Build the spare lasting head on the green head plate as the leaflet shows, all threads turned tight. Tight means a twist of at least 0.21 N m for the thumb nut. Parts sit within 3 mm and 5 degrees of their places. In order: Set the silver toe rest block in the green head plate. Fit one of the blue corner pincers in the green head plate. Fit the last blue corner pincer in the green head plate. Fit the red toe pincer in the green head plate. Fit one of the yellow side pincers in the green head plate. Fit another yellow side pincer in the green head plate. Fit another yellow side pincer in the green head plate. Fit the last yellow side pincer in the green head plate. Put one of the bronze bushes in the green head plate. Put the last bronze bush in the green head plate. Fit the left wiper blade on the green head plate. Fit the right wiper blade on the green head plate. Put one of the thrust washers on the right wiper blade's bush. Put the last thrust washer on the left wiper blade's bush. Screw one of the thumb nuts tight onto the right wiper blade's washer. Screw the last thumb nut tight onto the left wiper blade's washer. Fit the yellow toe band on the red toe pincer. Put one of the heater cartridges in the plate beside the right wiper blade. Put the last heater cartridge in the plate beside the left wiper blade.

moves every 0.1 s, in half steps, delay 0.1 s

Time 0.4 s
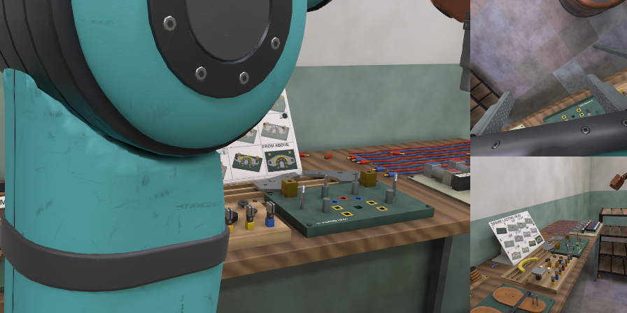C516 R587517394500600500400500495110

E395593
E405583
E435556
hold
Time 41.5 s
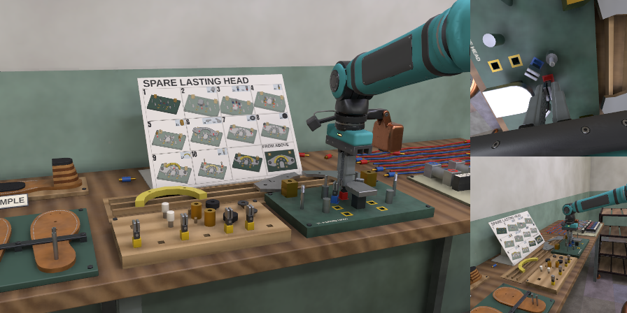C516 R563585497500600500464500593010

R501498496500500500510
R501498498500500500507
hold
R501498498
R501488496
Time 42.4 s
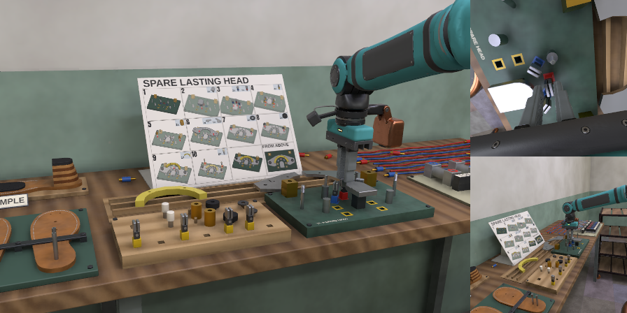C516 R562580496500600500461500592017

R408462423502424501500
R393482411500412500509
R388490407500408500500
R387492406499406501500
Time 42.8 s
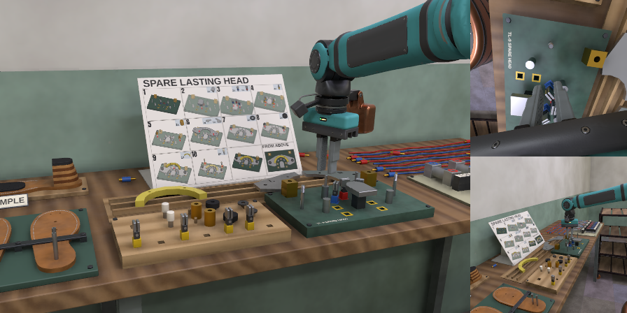C516 R542574480501600500418501557026

R385492405500406503500
R387492406499406503500
R390492411501410502500
R403492420500420502500
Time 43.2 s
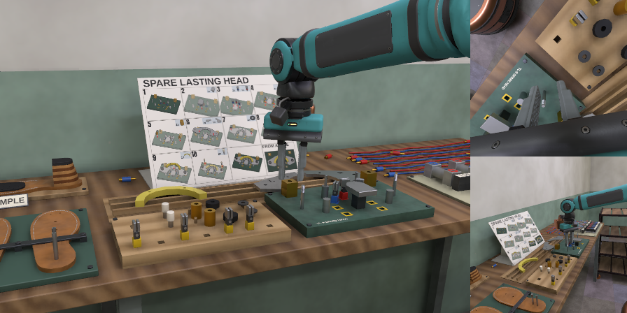C516 R521572463501600500400501501026

R418496433500434502500
R442502451498452502500
R464510469500470502500
R484512485499486502500
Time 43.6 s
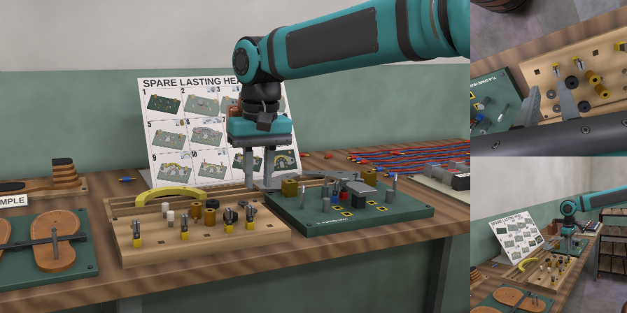C516 R509573454501600500405501468026

R494508492
hold
R501498498500500500500
hold
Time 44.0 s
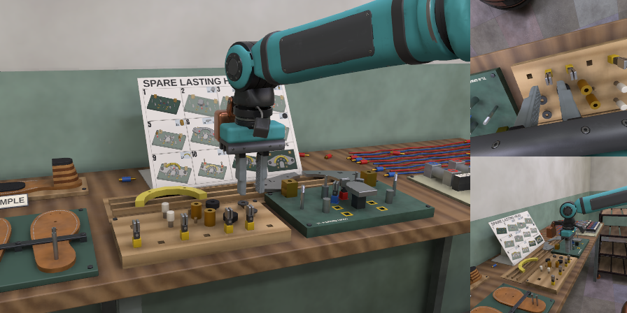C516 R508575453500600500407500464026

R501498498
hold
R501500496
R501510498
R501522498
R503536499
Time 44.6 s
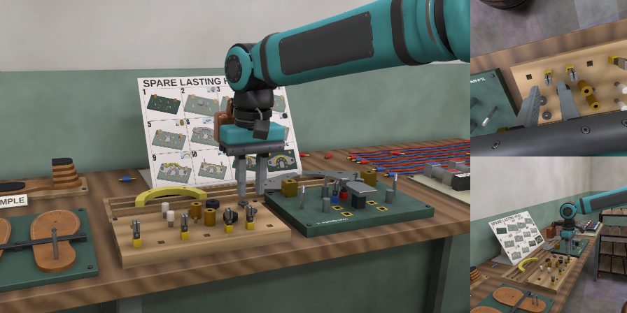C516 R508578453500600500407500464026

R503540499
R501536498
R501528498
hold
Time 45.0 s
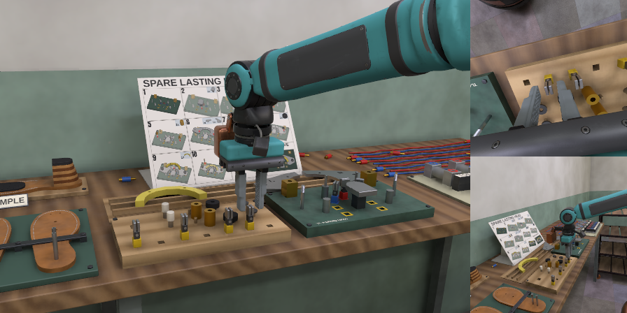C516 R508584453500600500407500464026

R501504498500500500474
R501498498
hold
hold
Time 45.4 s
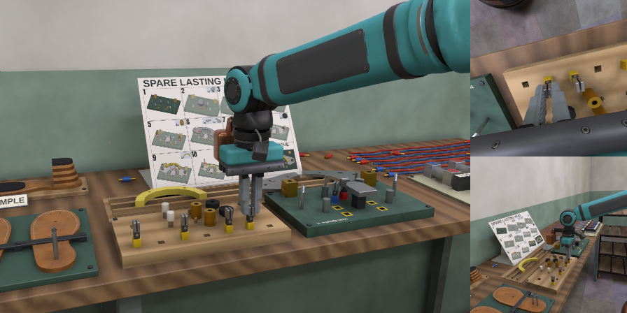C516 R508585453500600500407500464010

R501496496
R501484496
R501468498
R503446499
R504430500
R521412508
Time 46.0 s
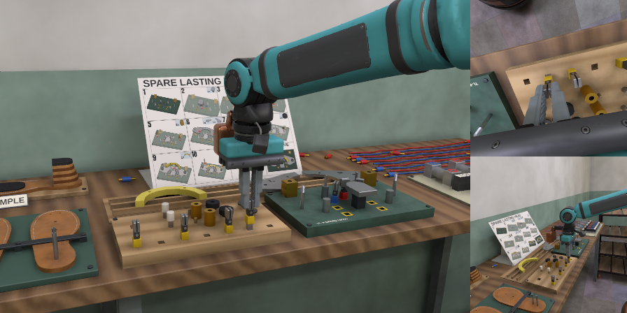C516 R508577453500600500407500464010

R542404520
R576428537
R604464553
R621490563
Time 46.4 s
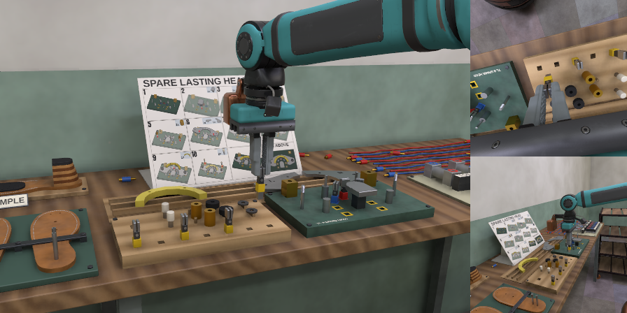C516 R517564458500600500407500464010

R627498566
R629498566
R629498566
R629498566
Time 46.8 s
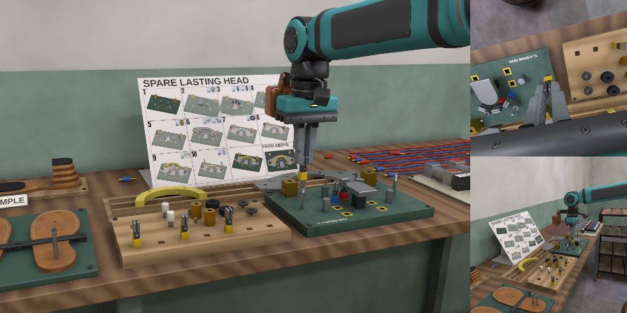C516 R543564472499600499407499464010

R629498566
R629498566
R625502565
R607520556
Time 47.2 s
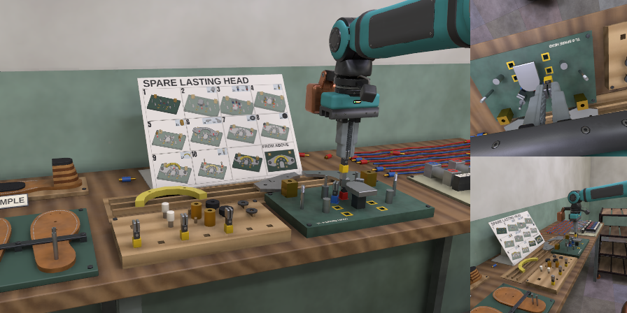C516 R563564483499600500407499464010

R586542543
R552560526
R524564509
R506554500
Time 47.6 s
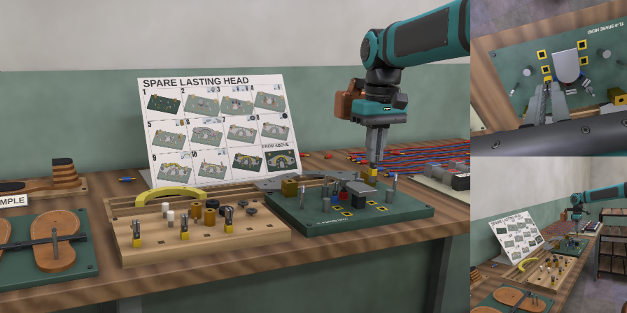C516 R578573490500600500407500464010

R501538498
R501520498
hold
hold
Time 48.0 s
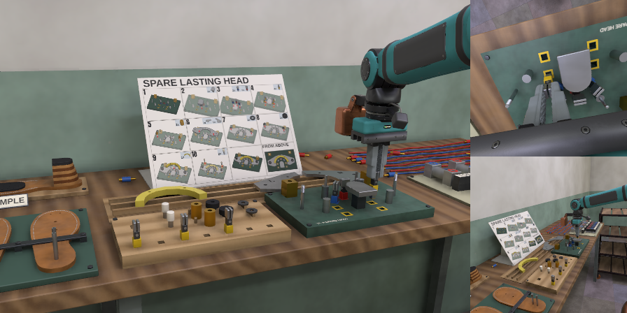C516 R578579491500600500407500464010

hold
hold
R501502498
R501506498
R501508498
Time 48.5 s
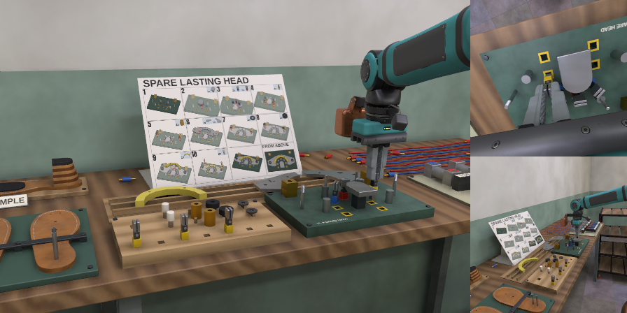C516 R578580491500600500407500464010

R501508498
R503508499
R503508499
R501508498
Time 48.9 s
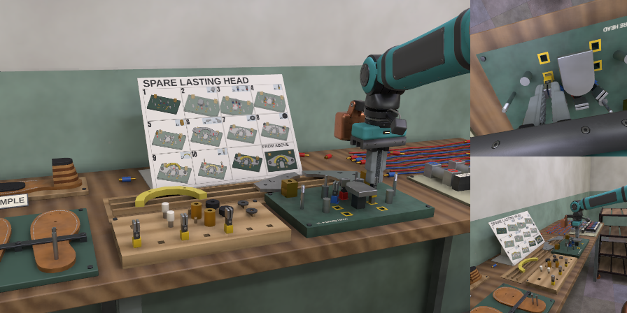C516 R578582491500600500407500464010

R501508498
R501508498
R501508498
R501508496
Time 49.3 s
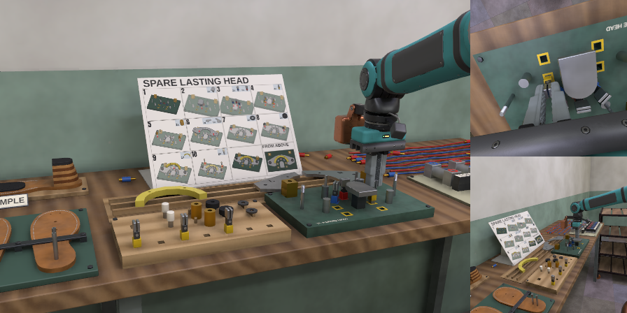C516 R578584491500600500407500464010

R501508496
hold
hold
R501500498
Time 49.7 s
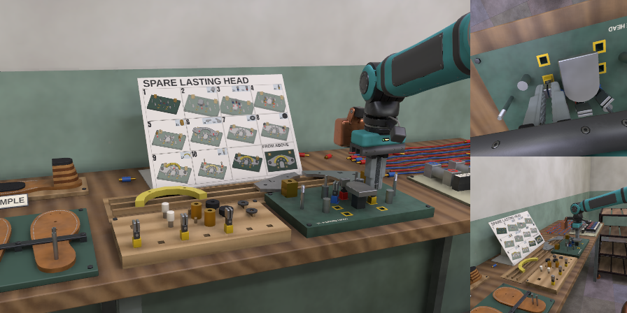C516 R578585491500600500407500464010

hold
hold
R501500498499500502510
R503500499499500502507
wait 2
R501488498
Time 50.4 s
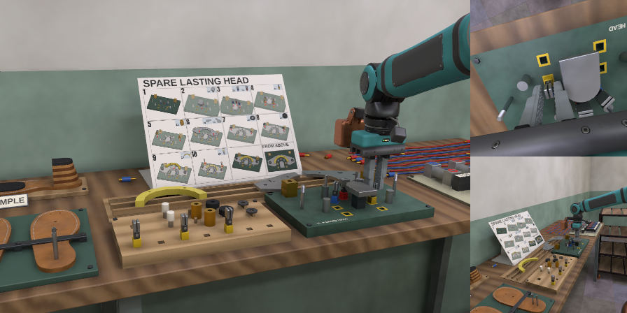C516 R578585491500600499407499464017

R499472497
R488454491
R467438479
R436442465
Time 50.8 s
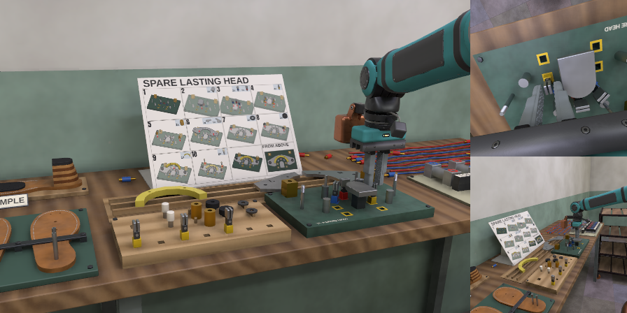C516 R576580490500600500407499464017

R408462450
R389484438
R380492433
R378494434500500500509
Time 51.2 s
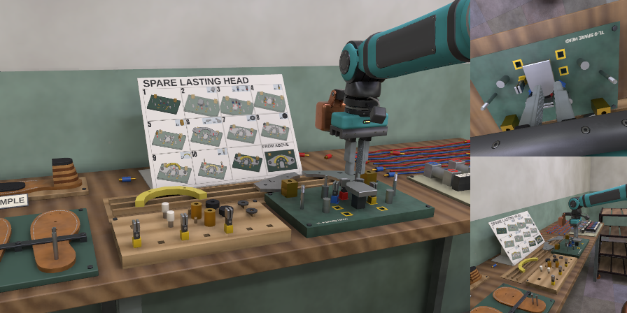C516 R559574481500600500407500464017

R378494434
R378494434
R376494433
R376494433
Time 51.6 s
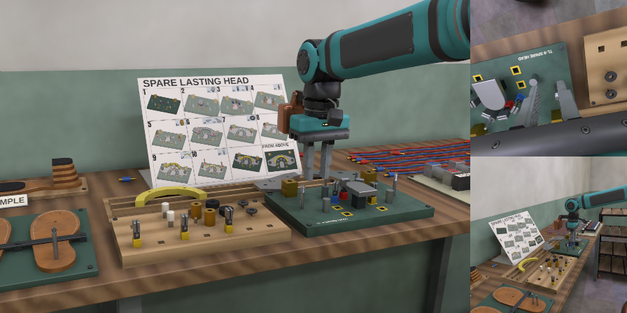C516 R533573468501600500407501464026

R376492433
R381492435
R388492440
R400496447
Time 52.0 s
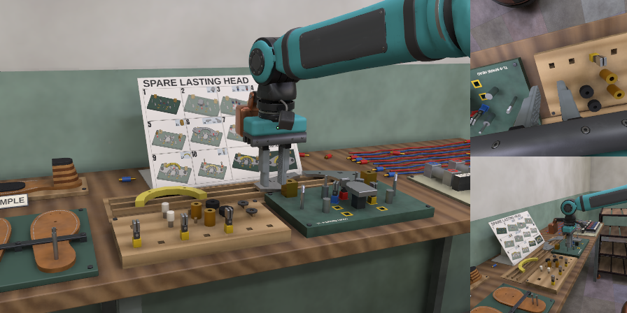C516 R514572457501600500407501464026

R415496454
R438502466
R465512480
R485514490
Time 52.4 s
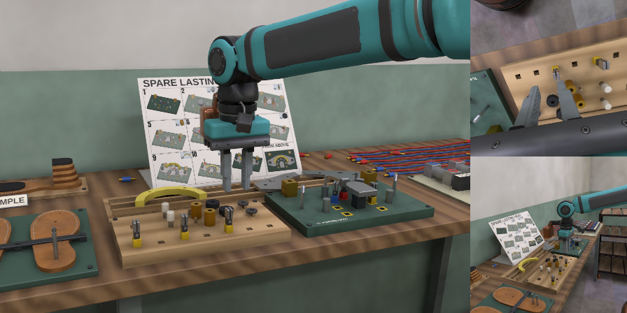C516 R499573449501600500407500464026

hold
hold
hold
R501510498
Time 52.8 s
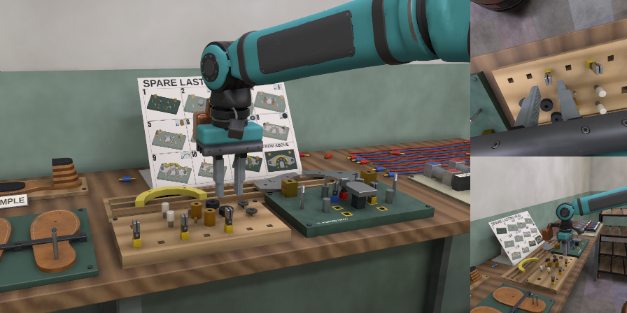C516 R498574449500600500407500464026

R501524498
R501538498
R503542499
R503536497
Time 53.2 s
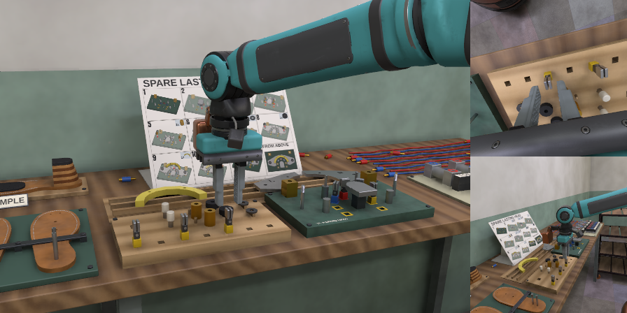C516 R498582449500600499407500464026

R503526497
R501512496502500501500
R501504498502500501474
R501498498
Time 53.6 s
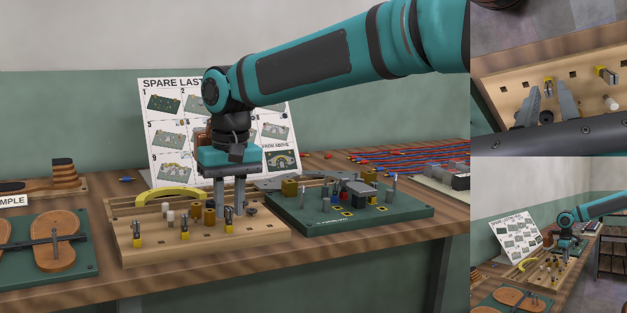C516 R498585449500600500407500464010

hold
hold
R501494498
R501482498
R501466498
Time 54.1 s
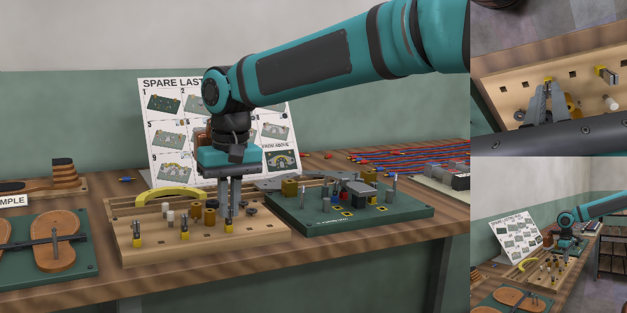C516 R498584449500600500407500464010

R501442496
R507422498
R531408510
R562410524
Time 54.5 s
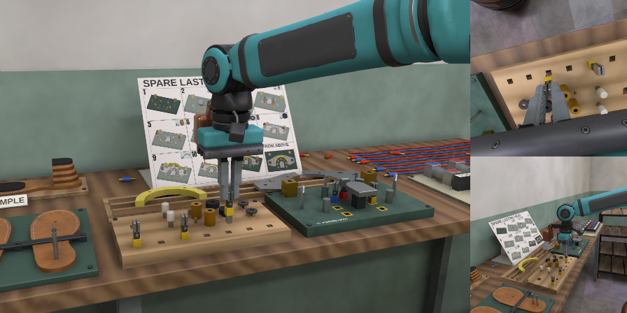C516 R499571450500600500407500464010

R599438538
R625468548
R641492552
R645498553
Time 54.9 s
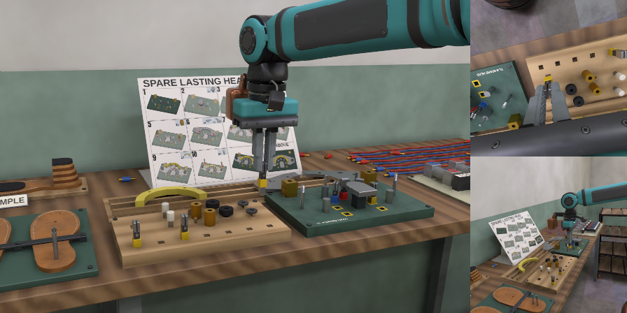C516 R520564458499600500407499464010

R644500555
R644498555
R644498555
R645498553
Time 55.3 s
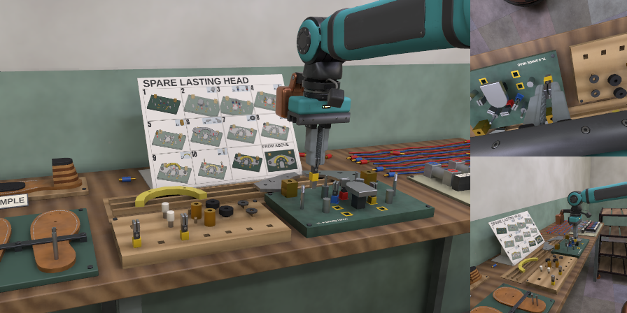C516 R550564470499600500407499464010

R644498555
R642500554
R629516549
R610534542
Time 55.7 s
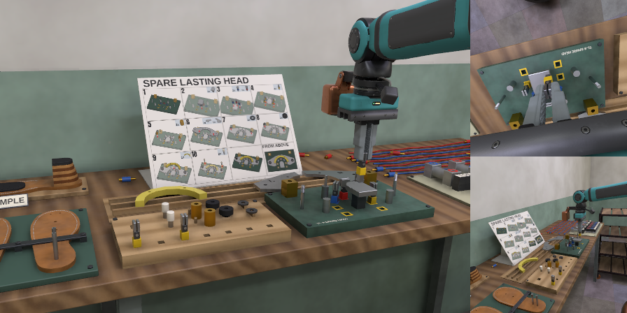C516 R574565479499600500407499464010

R572556525
R536566512
R510562502
R503544499
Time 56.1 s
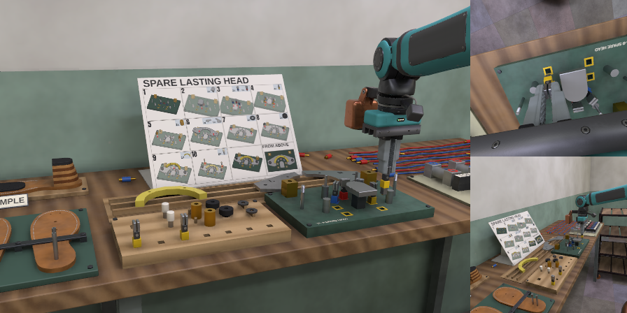C516 R581577482500600500407500464010

R501522498
hold
hold
hold
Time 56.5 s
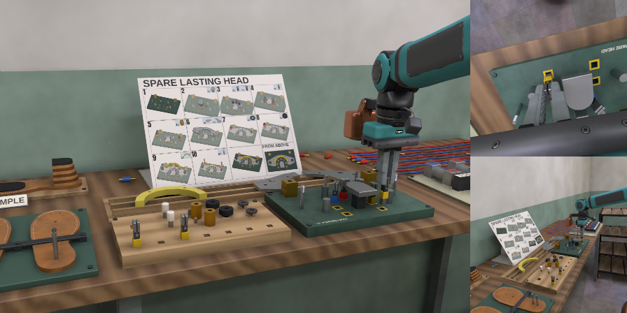C516 R581579482500600500407500464010

R501498498
R501502498
R501506498
R503508499
R503508499
R501508498
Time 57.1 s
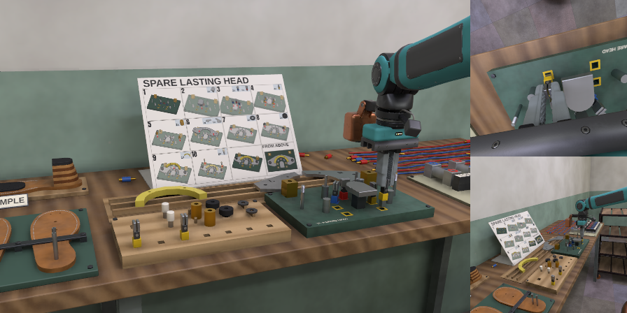C516 R581580482500600500407500464010

R501508498
R501508498
R501510498
R501510498
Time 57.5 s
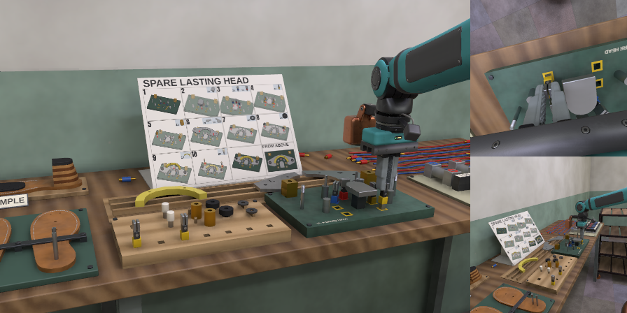C516 R581583482500600500407500464010

R501508498
R503508499
R501508498
hold
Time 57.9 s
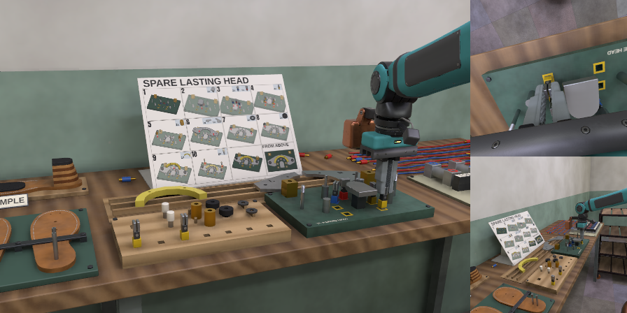C516 R581585482500600500407500464010

R501500498
hold
hold
R501500498500500500510
R501500498500500500507
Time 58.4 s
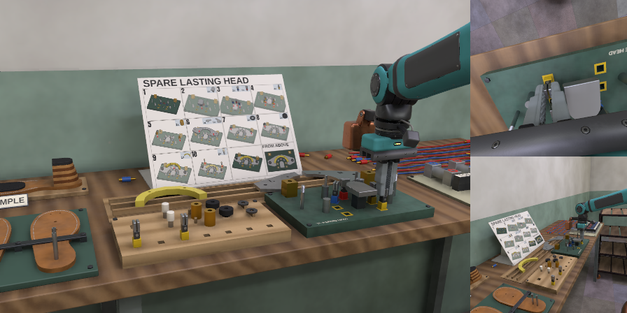C516 R581585482500600500407500464019

hold
hold
R501486496
R501470496
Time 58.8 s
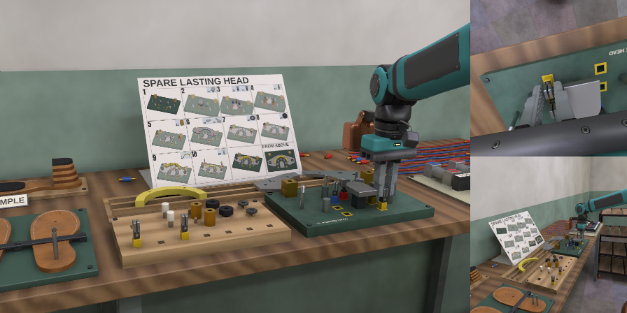C516 R581584482500600500407500464017

R486452491
R458440482
R422444468
R393464455
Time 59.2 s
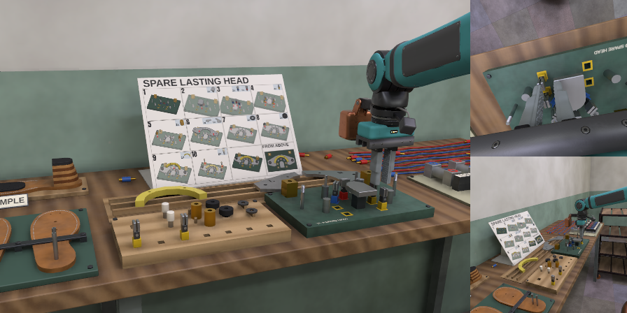C516 R574576480500600500407500464017

R374486448500500500509
R365494444
R363494443499500502500
R364494442
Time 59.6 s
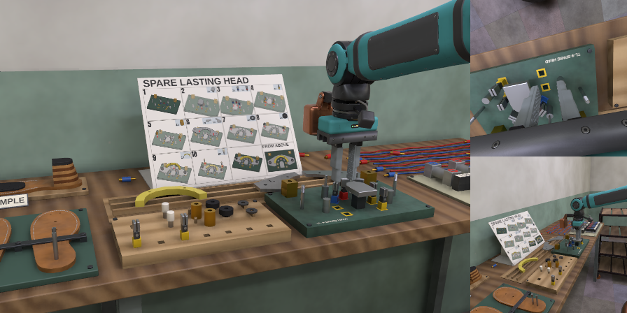C516 R547574469501600500407501464026

R363494443
R363494443
R363494443
R363494443
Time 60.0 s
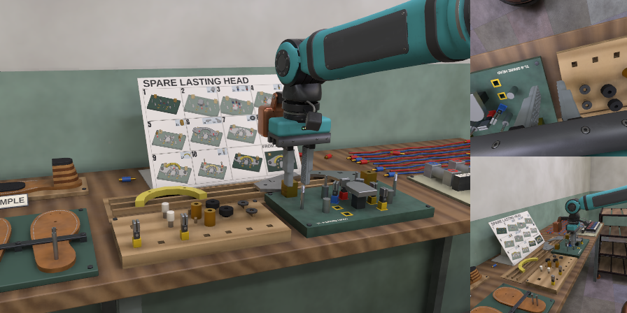C516 R525573460501600500407501464026

R363496443
R363496443
R367496445
R373494447
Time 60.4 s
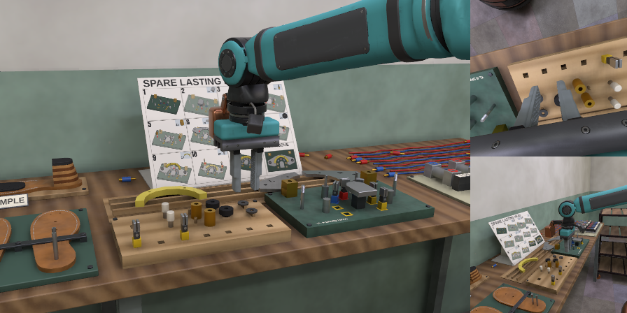C516 R499572450500600500407501464026

R386496452
R402496460
R428502470
R456512481
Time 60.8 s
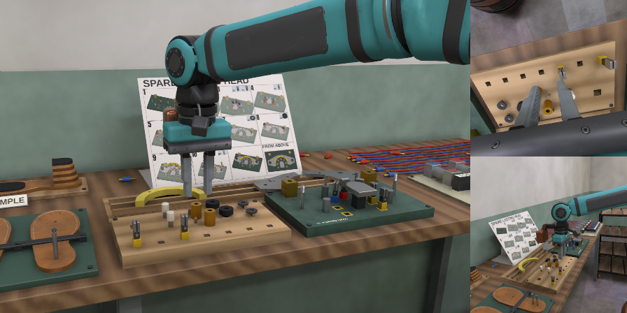C516 R479573442500600500407500464026

R480514490
hold
hold
hold
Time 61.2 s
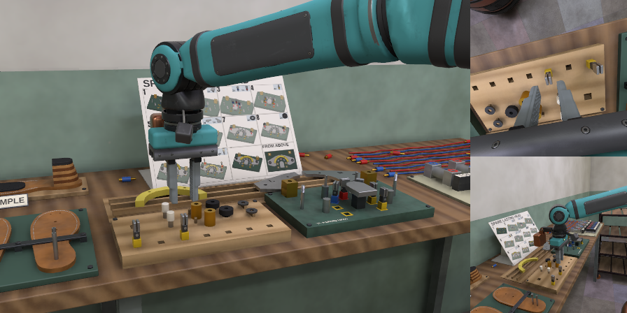C516 R478575441500600500407500464026

R501510496
R501524496
R501538496
R501542498
R501536498
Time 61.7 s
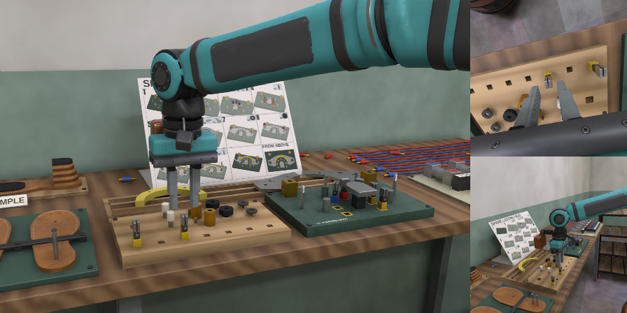C516 R478581441500600500407500464026

R501526498
hold
R503504497500498500474
hold
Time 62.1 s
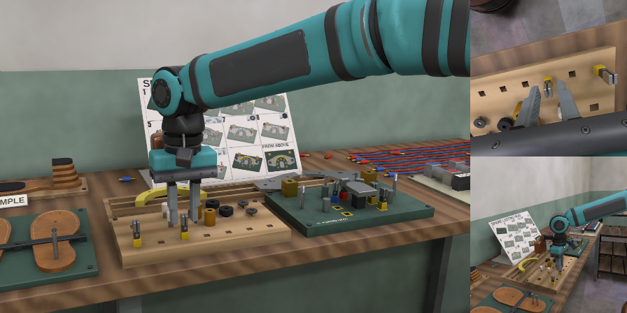C516 R478585441500600500407500464025

hold
R501496498
R501494498
R501482498
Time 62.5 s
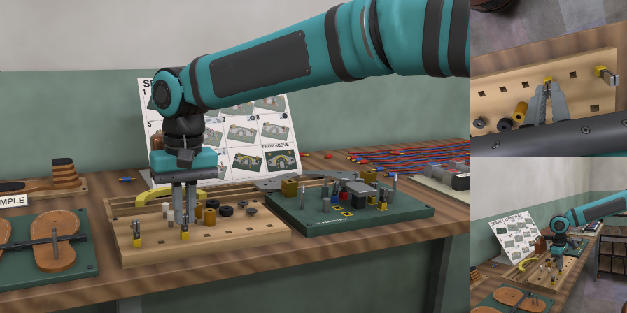C516 R478585441500600500407500463010

R501466498
R501442498
R506422500
R530408512
